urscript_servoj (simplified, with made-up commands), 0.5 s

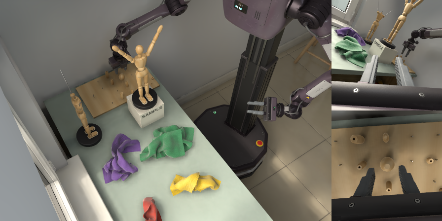R joints 7 32 13 55 -45 -62 -53, 401 -540 838, -4 -17 -99, -97 24 0, 43. L joints -21 38 -65 65 56 66 -108, 193 149 911, 64 -76 12, -72 -54 43, 30. Torso joints 934. Base. Camera 1136 502 2207, -42 -40 -82, -68 74 -2
right: servoj([0.1152, 0.5574, 0.2223, 0.9648, -0.7816, -1.0832, -0.9300])
right: rq_move(156)
left: servoj([-0.3721, 0.6693, -1.1305, 1.1416, 0.9819, 1.1570, -1.8881])
left: rq_move(186)
set_torso([0.934])
set_base([0.000, 0.000, 0.0000])

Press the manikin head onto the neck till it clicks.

right: servoj([0.1271, 0.5595, 0.1979, 0.9189, -0.7423, -1.0530, -0.9427])
